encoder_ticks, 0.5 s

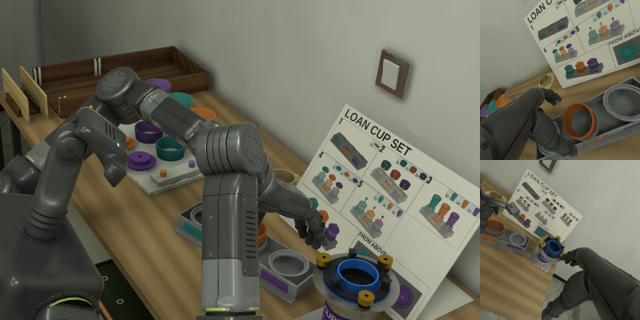R joints 168 60 -81 99 -74 115 -137, 396 -313 1122, 0 0 -100, 100 0 0, 96, tips 15 -12 123, 21 106 124, 4 106 125, -13 107 122, -28 104 102. L joints 144 10 -91 93 88 -104 103, 532 -6 945, 0 0 -100, -90 -43 0, 91, tips 15 6 124, 24 -100 125, 6 -99 125, -10 -40 66, -21 -39 60. Torso joints 81. Base. Camera -106 -975 1759, 46 72 -51, 86 -50 8
3962,2732,1129,3172,1205,3358,491,96,15,-12,123,21,106,124,4,106,125,-13,107,122,-28,104,102,3688,2167,1013,3107,3048,869,3224,91,15,6,124,24,-100,125,6,-99,125,-10,-40,66,-21,-39,60,81,0,0,2048

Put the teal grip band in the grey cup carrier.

3964,2730,1130,3169,1205,3361,490,96,15,-12,123,21,106,124,4,106,125,-13,107,122,-28,104,102,3760,2351,968,3244,3098,855,3236,91,15,7,124,24,-99,125,6,-100,125,-10,-41,66,-21,-39,59,80,0,0,2048
